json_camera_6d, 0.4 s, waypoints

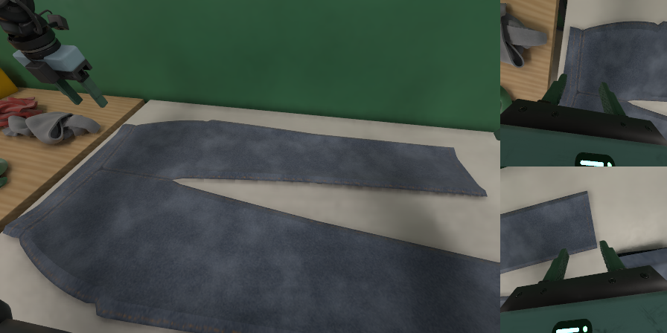R 541 -62 403, 5 47 88, 99 12 -12, 59. L -394 -163 496, 4 53 85, 98 14 -13, 61. Base. Head 10 45. Camera 1222, 0 -71 -71
{"right": {"position": [0.541, -0.062, 0.403], "rotation": [0.164, -0.874, 0.457, 0.985, 0.122, -0.122], "gripper": 0.059}, "left": {"position": [-0.394, -0.163, 0.496], "rotation": [0.190, -0.839, 0.510, 0.981, 0.141, -0.133], "gripper": 0.061}, "base": [0.000, 0.000, 0.000], "head": [0.174, 0.787]}

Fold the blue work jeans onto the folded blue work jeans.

{"right": {"position": [0.551, -0.070, 0.467], "rotation": [0.162, -0.925, 0.344, 0.984, 0.126, -0.125], "gripper": 0.054}, "left": {"position": [-0.394, -0.163, 0.553], "rotation": [0.187, -0.889, 0.419, 0.981, 0.146, -0.130], "gripper": 0.057}, "base": [-0.001, 0.000, 0.000], "head": [0.173, 0.788]}
